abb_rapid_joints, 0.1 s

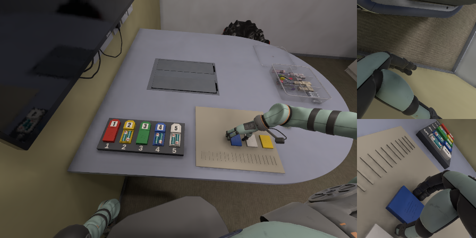R joints 11 92 -39 105 -61 43 84, 350 -387 768, 1 2 -100, 35 94 2, 54, tips 12 6 104, 18 72 105, 3 72 105. L joints 24 1 -1 11 11 -89 1, 109 304 469, -79 60 -5, 8 19 98, 81, tips 13 10 103, 18 -89 104, 3 -90 105. Torso joints 214. Base. Head -17 46. Camera 150 -25 1327, 54 -21 -81, -29 -96 5
T_ROB_R: MoveAbsJ [11.4,91.6,-38.9,105.2,-61.1,43.3,84.2], vmax, fine, tool0;
T_ROB_R: g_MoveTo 53.9;
T_ROB_R: Set_thumb [12.4,5.9,104.1];
T_ROB_R: Set_index [17.6,72.4,105.1];
T_ROB_R: Set_middle [3.2,72.5,105.3];
T_ROB_L: MoveAbsJ [24.5,0.9,-1.0,10.9,10.7,-88.8,1.1], vmax, fine, tool0;
T_ROB_L: g_MoveTo 80.6;
T_ROB_L: Set_thumb [12.8,10.3,103.3];
T_ROB_L: Set_index [17.8,-89.0,104.3];
T_ROB_L: Set_middle [3.5,-89.5,105.2];
Set_torso [214.4];
Set_base [0.0,0.0,0.0];
Set_head [-17.2,45.8];

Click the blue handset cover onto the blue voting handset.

T_ROB_R: MoveAbsJ [11.3,91.5,-38.9,105.1,-61.0,43.3,84.1], vmax, fine, tool0;
T_ROB_R: g_MoveTo 39.5;
T_ROB_R: Set_thumb [12.5,15.4,104.1];
T_ROB_R: Set_index [17.6,63.4,105.1];
T_ROB_R: Set_middle [3.3,64.0,105.3];
